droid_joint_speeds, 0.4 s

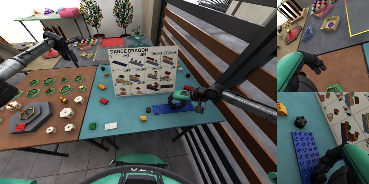R joints 41 69 -56 115 77 -45 -18, 432 -196 812, 0 0 -100, 57 82 -1, 29, tips 15 23 125, 24 66 126, 5 67 126, -10 43 56, -22 42 51. L joints 82 47 -70 51 52 -62 44, 683 477 922, 1 -1 -100, -82 -58 0, 59, tips 15 -10 125, 23 -84 125, 6 -84 125, -10 -40 66, -21 -39 60. Torso joints 251. Base. Head 3 44. Camera 132 4 1298, 63 4 -77, 5 -100 -1

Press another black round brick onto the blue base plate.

[0.22, -0.06, 0.18, -0.39, 0.26, -0.24, -0.10, 0.39, 0.000, -0.035, 0.000, 0.000, 0.043, 0.000, 0.003, 0.039, 0.000, 0.001, -0.005, 0.019, 0.001, -0.004, 0.012, 0.00, -0.01, 0.00, -0.01, 0.00, 0.00, 0.00, 0.38, 0.000, 0.000, 0.000, 0.000, 0.000, 0.000, 0.000, 0.000, 0.000, 0.000, 0.000, 0.000, 0.000, 0.000, 0.000, 0.000, 0.000, 0.000, 0.000, 0.00, 0.00]
